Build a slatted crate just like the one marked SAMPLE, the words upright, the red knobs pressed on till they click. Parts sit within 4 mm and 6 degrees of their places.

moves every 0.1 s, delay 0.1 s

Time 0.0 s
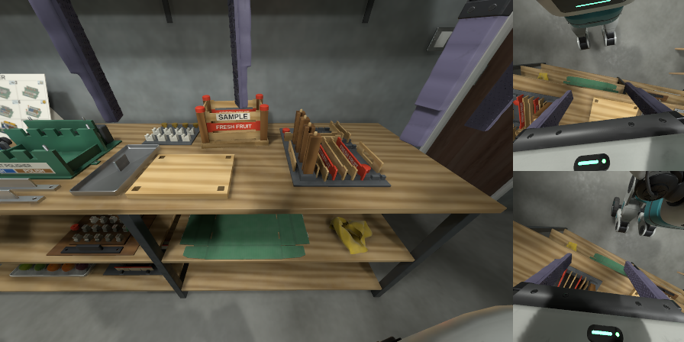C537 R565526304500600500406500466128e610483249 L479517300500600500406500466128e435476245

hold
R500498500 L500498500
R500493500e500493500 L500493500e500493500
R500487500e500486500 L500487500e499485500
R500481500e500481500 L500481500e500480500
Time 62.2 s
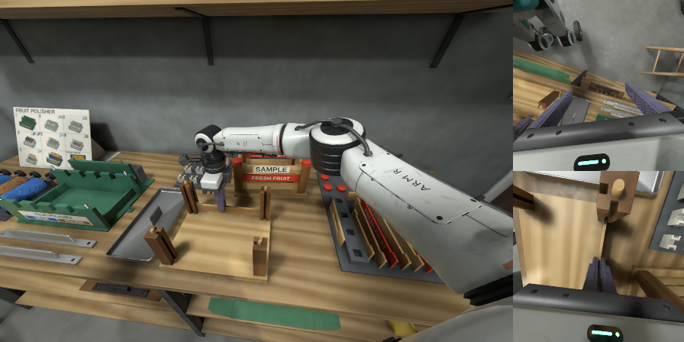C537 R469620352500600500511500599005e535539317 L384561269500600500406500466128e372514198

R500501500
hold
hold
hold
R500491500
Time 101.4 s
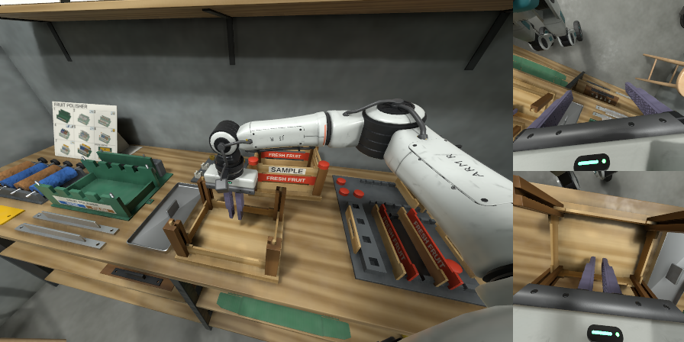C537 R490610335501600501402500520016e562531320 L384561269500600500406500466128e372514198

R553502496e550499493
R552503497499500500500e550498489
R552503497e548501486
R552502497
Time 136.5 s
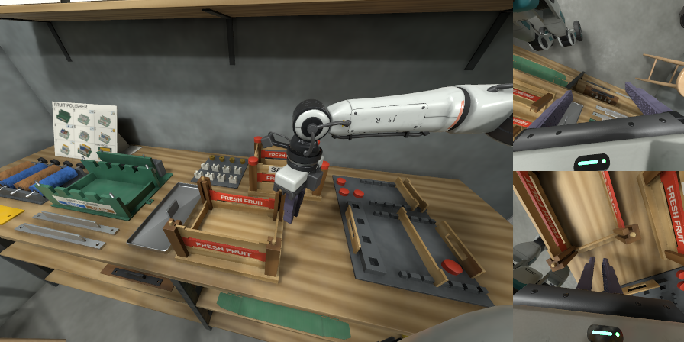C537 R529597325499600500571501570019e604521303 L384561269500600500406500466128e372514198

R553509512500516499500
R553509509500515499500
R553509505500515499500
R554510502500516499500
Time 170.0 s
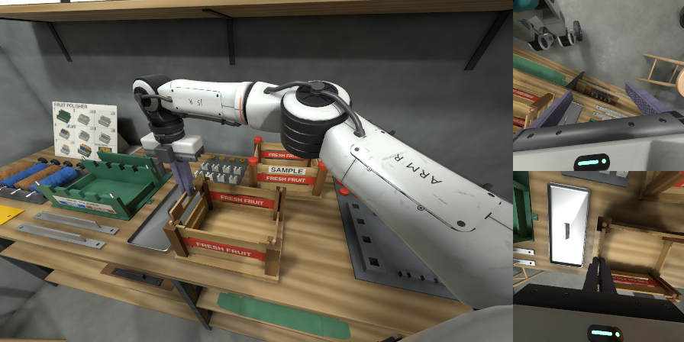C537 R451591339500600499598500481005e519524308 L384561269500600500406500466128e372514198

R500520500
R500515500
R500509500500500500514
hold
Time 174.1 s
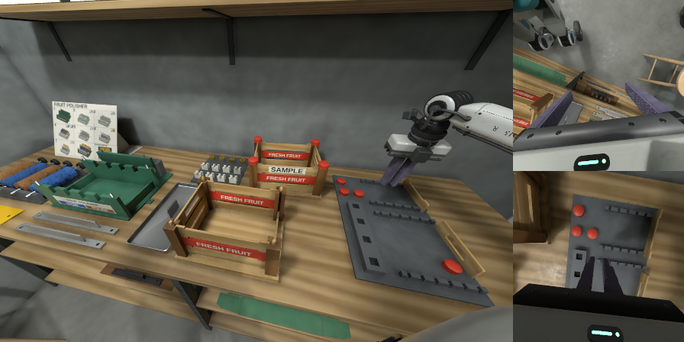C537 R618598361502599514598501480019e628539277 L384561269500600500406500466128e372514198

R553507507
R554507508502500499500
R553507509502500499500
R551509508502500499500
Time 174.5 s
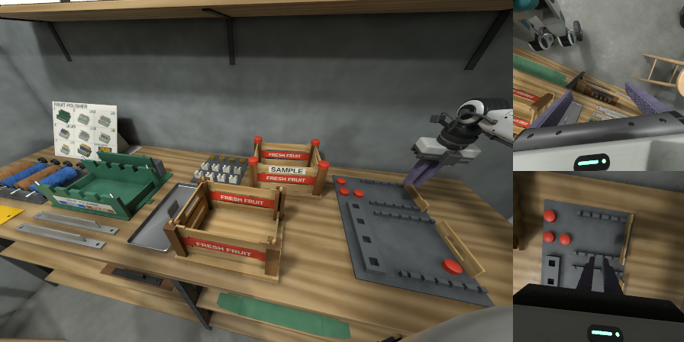C537 R642601364502599516598501479019e627538279 L384561269500600500406500466128e372514198

R545513507502500499500
R529520505e489499516
R513525503e493502509
R504520502e497503503
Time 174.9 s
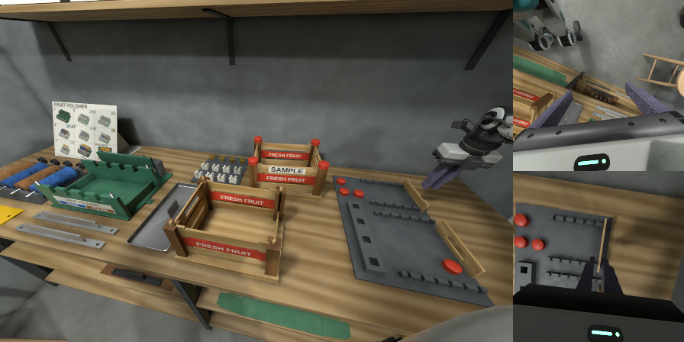C537 R658609366503598518598501479019e622538287 L384561269500600500406500466128e372514198

R501513501501501499500
R499506501
hold
hold
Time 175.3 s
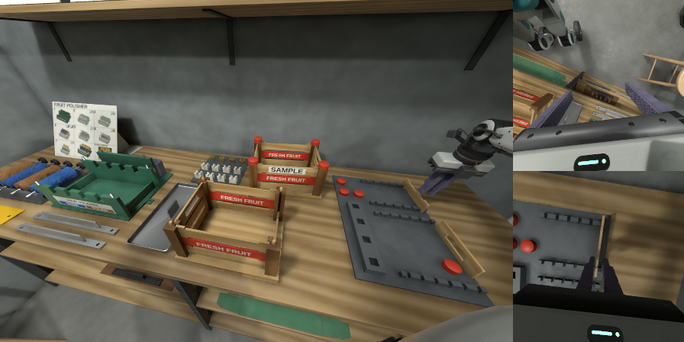C537 R658614366504598519598500478019e623539286 L384561269500600500406500466128e372514198

R500500500
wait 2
R500506502
R500513503499499500500
R500516502
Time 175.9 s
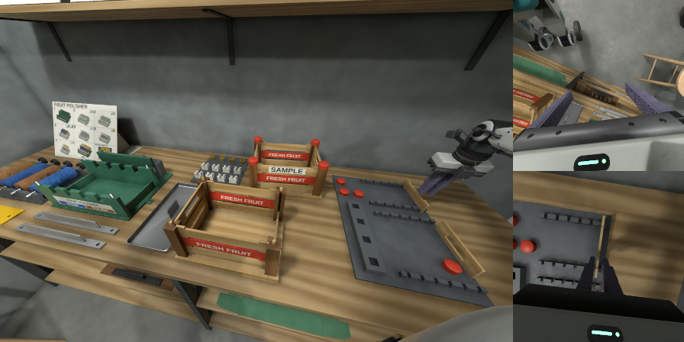C537 R658616366504598519598500479019e621540289 L384561269500600500406500466128e372514198

R500516501
R500512500
R500508500
hold
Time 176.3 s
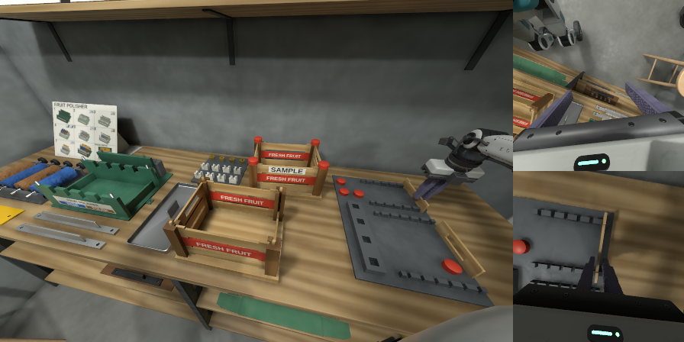C537 R658622367504598518598500479019e620542290 L384561269500600500406500466128e372514198

R500501500
R500500500500500500481
hold
hold
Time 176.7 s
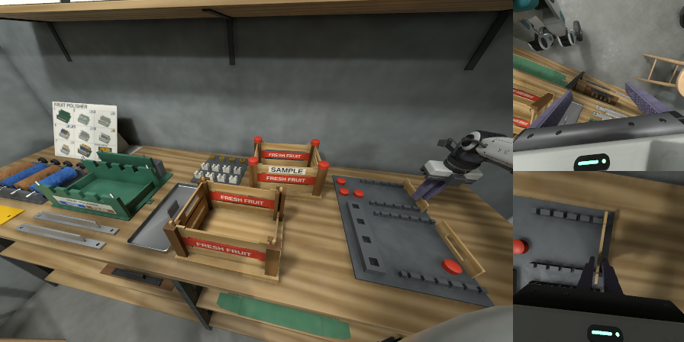C537 R658623367504598518598500479016e620542290 L384561269500600500406500466128e372514198

hold
hold
hold
R500492500
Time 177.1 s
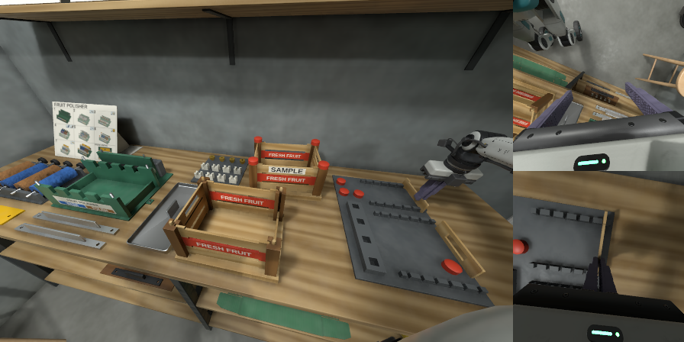C537 R658623367504598518598500479005e620542290 L384561269500600500406500466128e372514198

R500484500
R499478500
R495475498
R481479493
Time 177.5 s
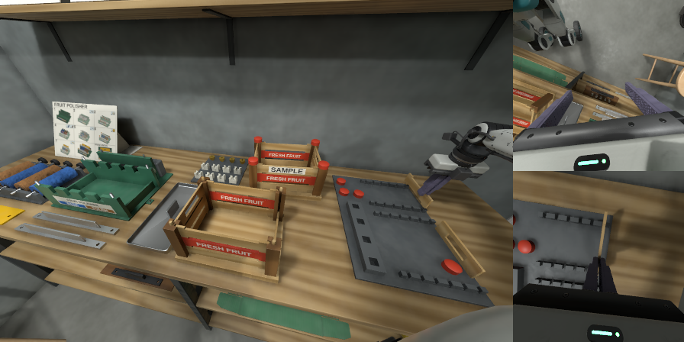C537 R657614366504598518598500479005e622539287 L384561269500600500406500466128e372514198

R468486489
R460489486
R454488484
R451488483
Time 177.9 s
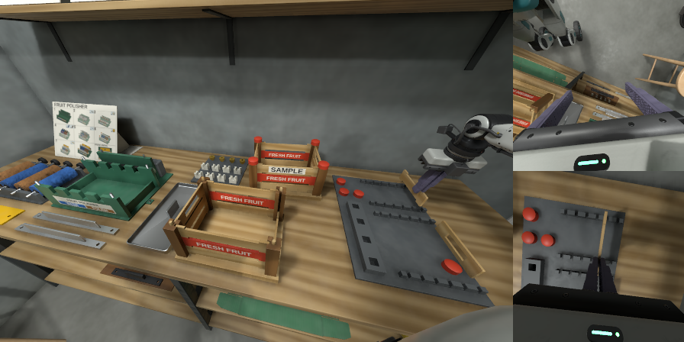C537 R641607361505598519598499479005e630541273 L384561269500600500406500466128e372514198

R450489483
R450489482
R450489482e501506493
R450490482e500504497
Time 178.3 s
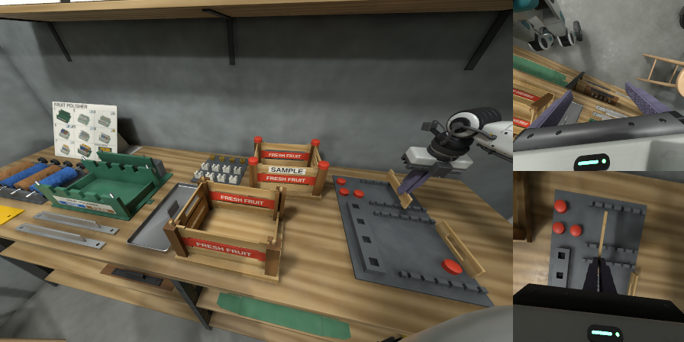C537 R619602353505598519598499479005e632543268 L384561269500600500406500466128e372514198

R450489483e500500500
R450489482e499497503
R450490482e497496508
R450489483
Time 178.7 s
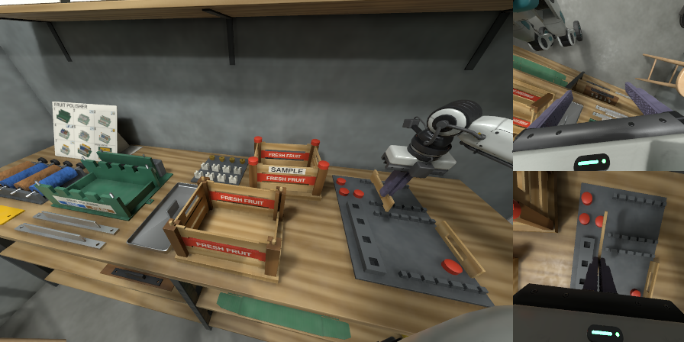C537 R597597346504598519598500479005e631543269 L384561269500600500406500466128e372514198

R450489483
R450489482
R450490482
R451489483
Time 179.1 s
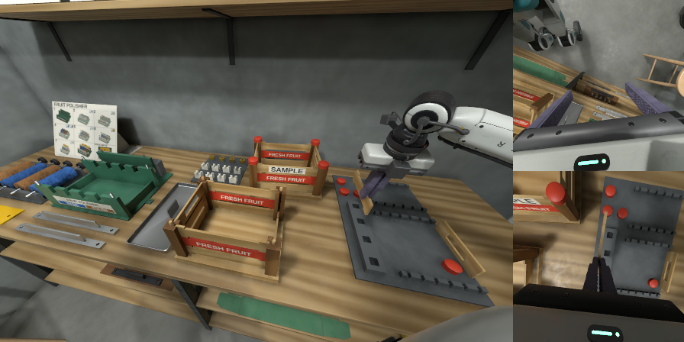C537 R575591338504598519598500479005e628538277 L384561269500600500406500466128e372514198

R451489483e484480526
R450489483e481475527
R451488483500499500500
R451488483
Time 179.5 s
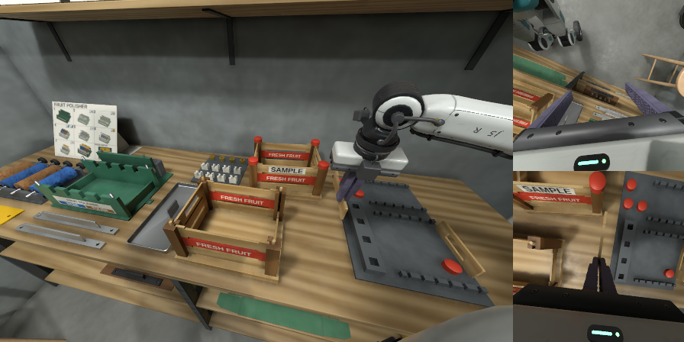C537 R554586331505598519598499479005e619527289 L384561269500600500406500466128e372514198

R451489483
R451489483
R451488483e462474524
R452489484e460474520
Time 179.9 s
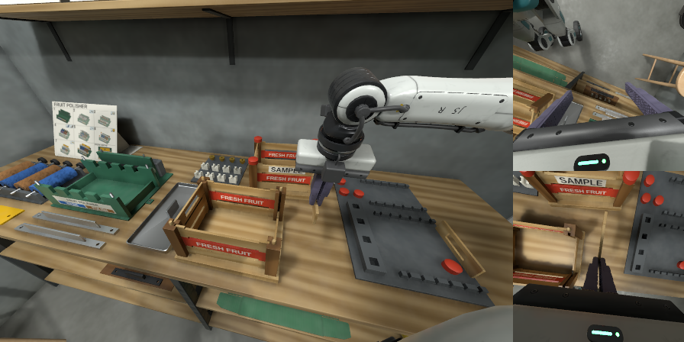C537 R532581323505598519598499480005e603516302 L384561269500600500406500466128e372514198

R455489485
R462494487
R471503490
R482508494
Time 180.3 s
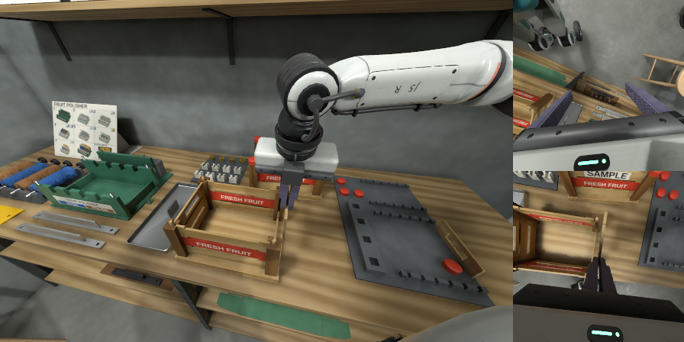C537 R515579317505598519598499480005e587509308 L384561269500600500406500466128e372514198

R493509497
R498507499
R500503500
hold
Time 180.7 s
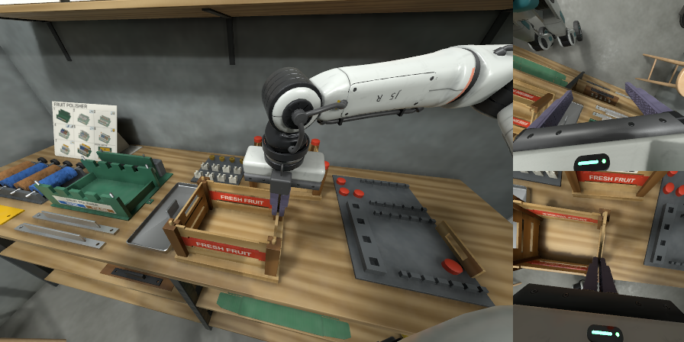C537 R513582317504598518598500480005e585510309 L384561269500600500406500466128e372514198

hold
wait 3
R500505501
R500509502501500501500
R500509502
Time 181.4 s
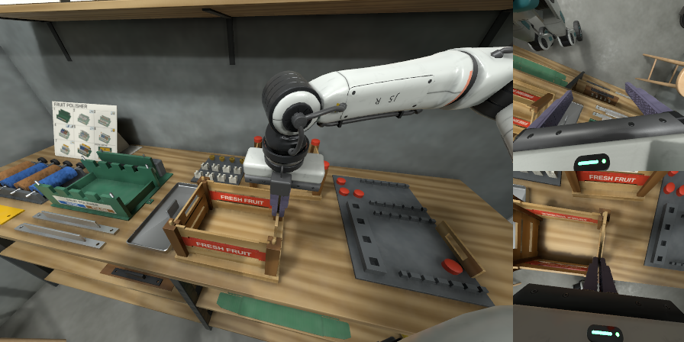C537 R513584317504598519598500480005e585511310 L384561269500600500406500466128e372514198

R500508501
R500507500
R500506500
hold
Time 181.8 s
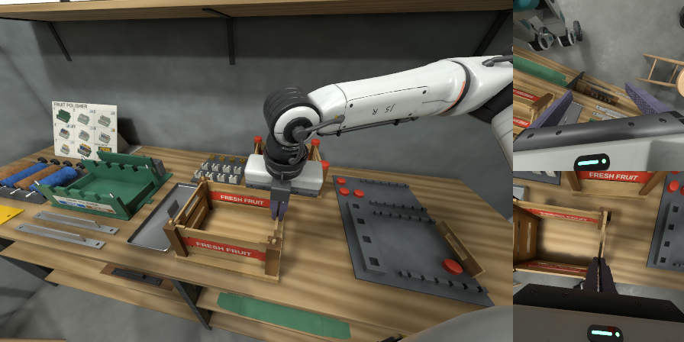C537 R513587317503598519598501480005e585512310 L384561269500600500406500466128e372514198

hold
hold
R500509500
R500520500
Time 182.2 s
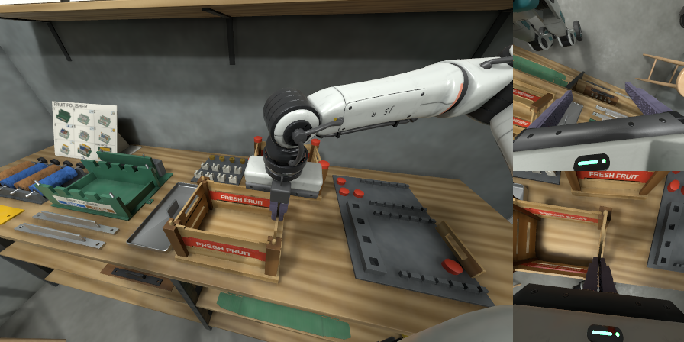C537 R513589317503598519598501480005e585513311 L384561269500600500406500466128e372514198

R500530500e495508505
R500535500e494511506
R500532500
R501527500
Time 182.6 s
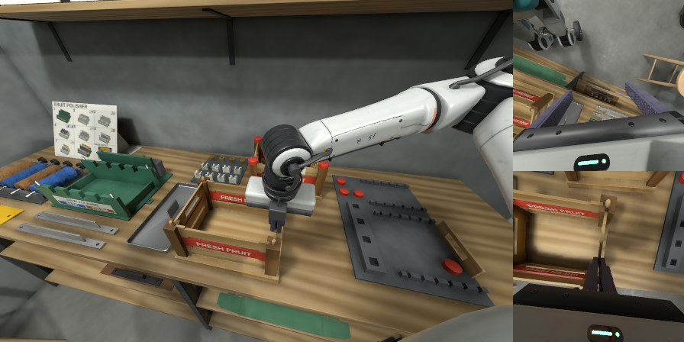C537 R513603317504598519598500480005e583518313 L384561269500600500406500466128e372514198

R500519500
R500512499500500500514
R500505500
hold
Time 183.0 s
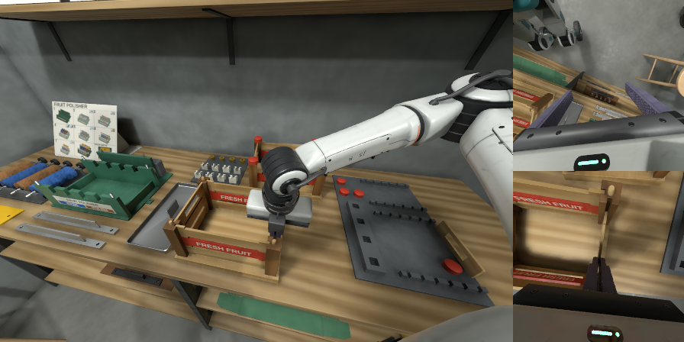C537 R513608317503598519598501480005e582521315 L384561269500600500406500466128e372514198

hold
hold
hold
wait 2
R500492500
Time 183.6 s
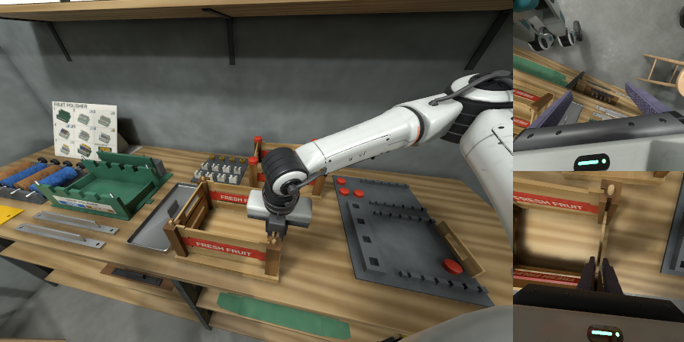C537 R513609317503598519598501480019e582521314 L384561269500600500406500466128e372514198

R500482500
R500475500
R504473500
R521479501499500500500
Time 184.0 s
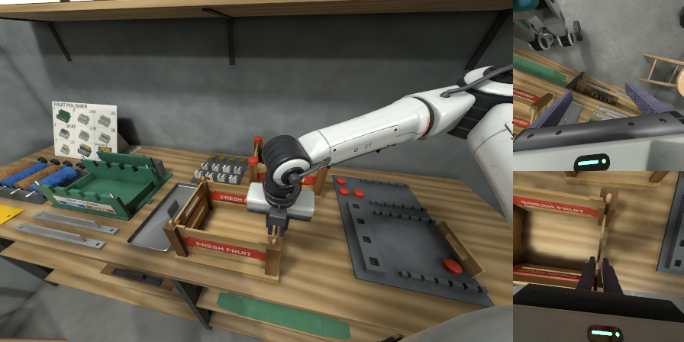C537 R513600317503598519598501480019e585517312 L384561269500600500406500466128e372514198

R540489500498500500500e544502480
R550495500498500500500e552508473
R552498501498500500500
R552500501498500500500
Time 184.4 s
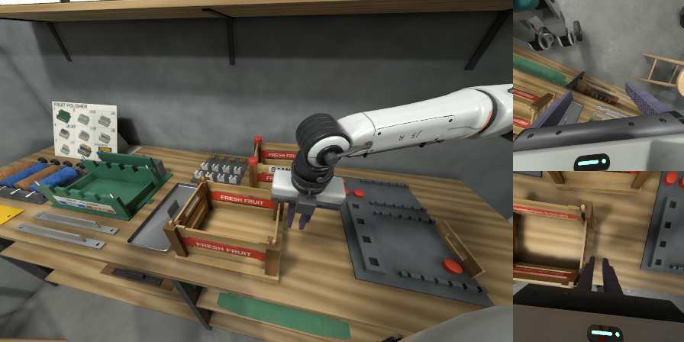C537 R531595318503598517598501480019e607521301 L384561269500600500406500466128e372514198

R552500501498501499500
R552500501498501499500
R553500501498500499500
R553500501498500499500
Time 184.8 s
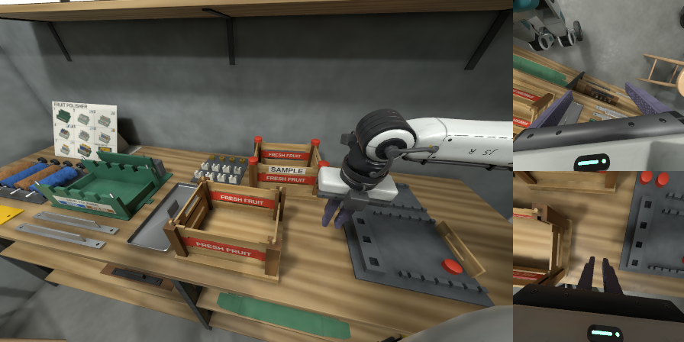C537 R554595318502599514598501479019e625534282 L384561269500600500406500466128e372514198

R553500501498500499500
R553499502498500500500
R553499502498501499500e510527464
R553500502498501499500e506524468
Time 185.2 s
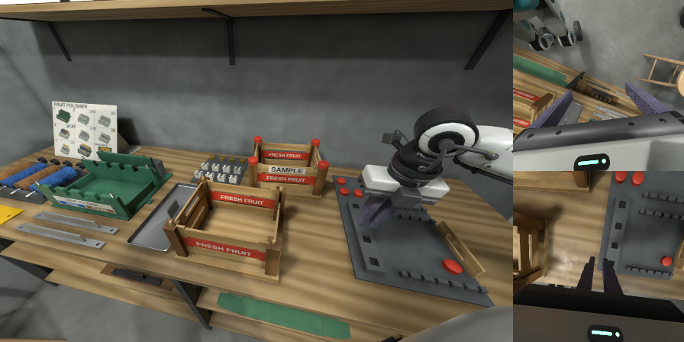C537 R577595318501599511598502479019e633548263 L384561269500600500406500466128e372514198

R553500502498500499500e504517471
R554500501498500499500e503504474
R553500501497500499500e504496476
R553499501e503490480
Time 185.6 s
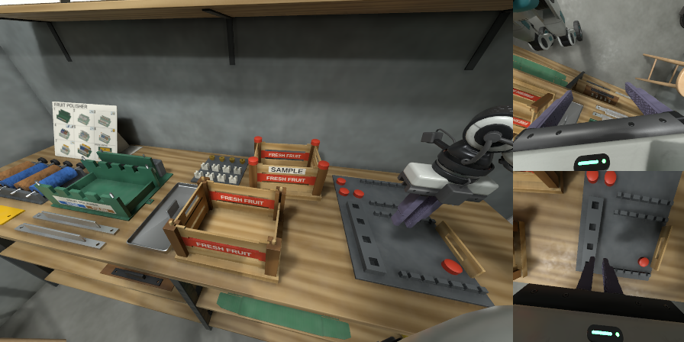C537 R600595318500600507598501479019e635552250 L384561269500600500406500466128e372514198

R553499502498500499500e503485483
R553499502498501499500e502486488
R553499502498501499500e501489494
R553499502498500499500e501488497
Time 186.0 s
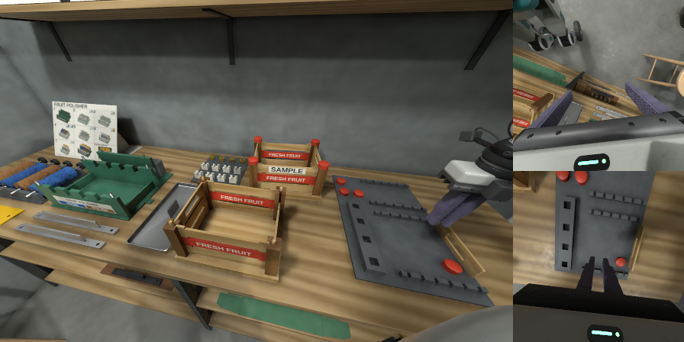C537 R623595319500600504598501479019e636546244 L384561269500600500406500466128e372514198

R553499502e501490502
R552502502499500499500e500495506
R548508502498500499500e500498510
R531523502e499500504
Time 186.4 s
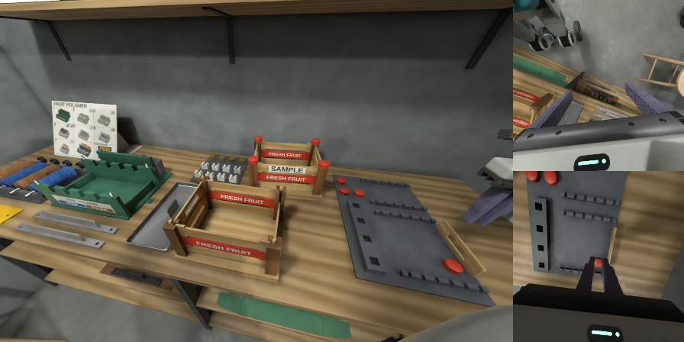C537 R646595319499600501598501479019e636543246 L384561269500600500406500466128e372514198

R513537502e500502499
R504537502e500501498
R501531500e500503498
R500520501
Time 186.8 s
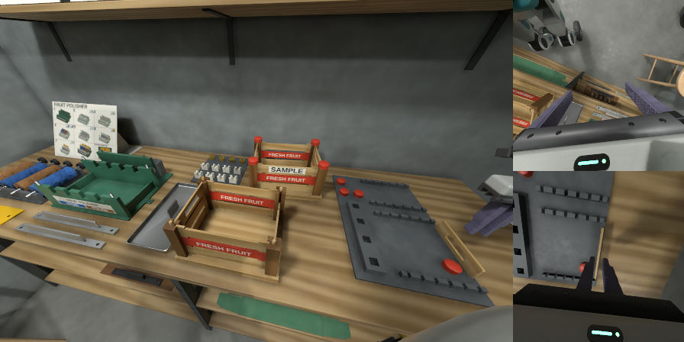C537 R652610319500600500598500479019e636544246 L384561269500600500406500466128e372514198

R500512500
R500506500
hold
hold
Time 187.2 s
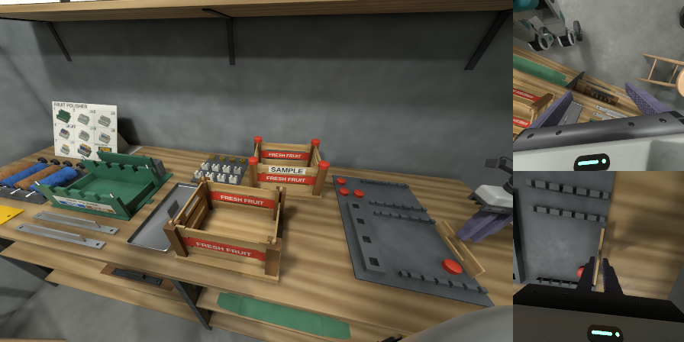C537 R652615319501600500598500479019e636544246 L384561269500600500406500466128e372514198

hold
R500506501
R500513502500500501500
R500517502
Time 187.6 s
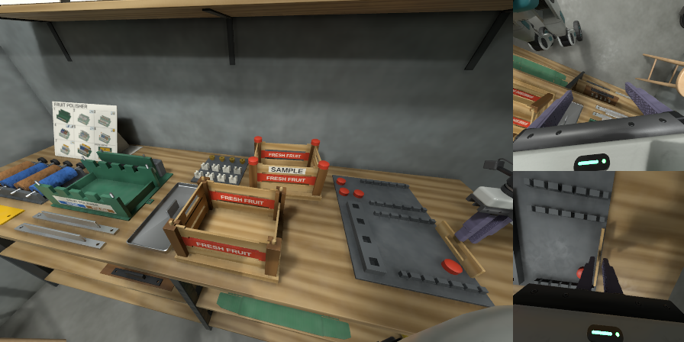C537 R652617320500600500598500479019e636544246 L384561269500600500406500466128e372514198

R500517500
R500513500
R500509500
hold
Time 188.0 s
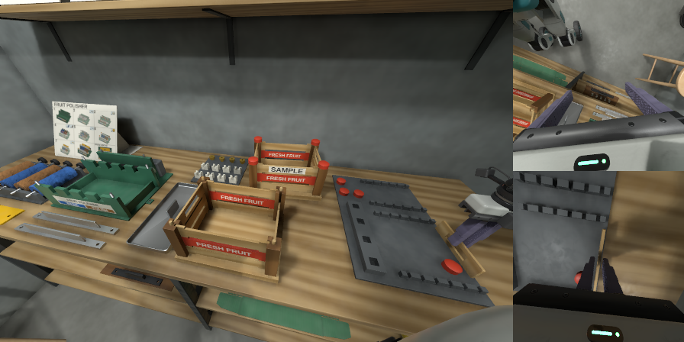C537 R652623320500600500598500479019e636544247 L384561269500600500406500466128e372514198

hold
hold
R500500500500500500481
hold
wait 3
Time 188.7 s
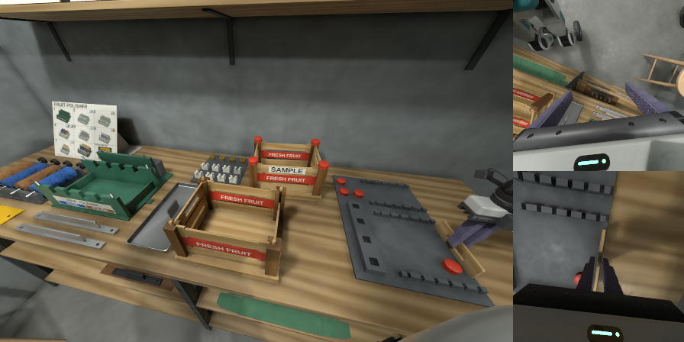C537 R652624320500600500598500479014e636544247 L384561269500600500406500466128e372514198

hold
hold
hold
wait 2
R500492500
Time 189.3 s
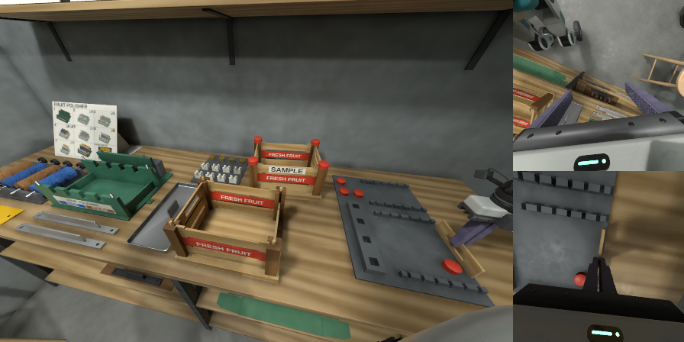C537 R652624320500600500598500479005e636544247 L384561269500600500406500466128e372514198

R500484500
R501479500
R501474500e500502499
R500464500e500502500
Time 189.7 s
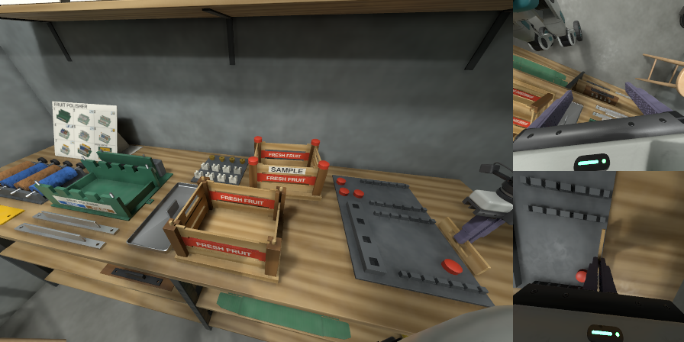C537 R652616320500600500598500479005e636544246 L384561269500600500406500466128e372514198

R498456500e500500502
R492454500
R482457501
R466471502499500500500
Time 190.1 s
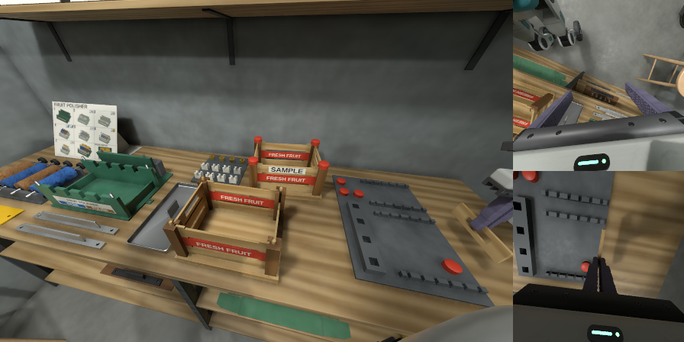C537 R650597320500600501598500479005e636543247 L384561269500600500406500466128e372514198

R453486503e501493502
R447493503e500493503
R446494502e499498508
R446494502e499500512
